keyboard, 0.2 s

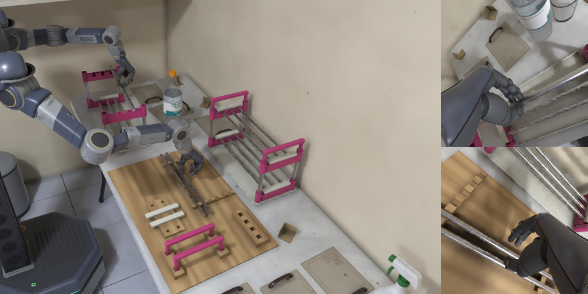R -72 1059 1211, -24 96 -14, 83 27 49, 27, tips 15 26 124, 24 68 126, 6 68 125, -10 40 66, -22 39 59. L -409 906 1634, -37 91 -18, -78 -41 -47, 9, tips 15 -33 125, 24 -56 126, 7 -58 125, -10 -43 56, -22 -42 51. Base. Camera 1868, 4 61 79, 100 -6 0

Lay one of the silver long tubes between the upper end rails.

R> x1 L> f8 s1 x9
